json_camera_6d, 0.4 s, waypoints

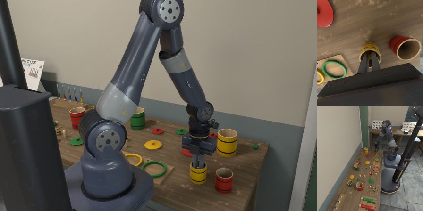R 142 218 955, 3 92 39, 86 17 -49, 11. Base. Camera 1432, -4 -92 -38
{"arm": {"position": [0.142, 0.218, 0.955], "rotation": [0.516, -0.347, 0.783, 0.856, 0.172, -0.488], "gripper": 0.011}, "base": [0.000, 0.000, 0.000]}

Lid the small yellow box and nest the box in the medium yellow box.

{"arm": {"position": [0.142, 0.219, 0.955], "rotation": [0.516, -0.347, 0.783, 0.856, 0.172, -0.488], "gripper": 0.026}, "base": [0.000, 0.000, 0.000]}
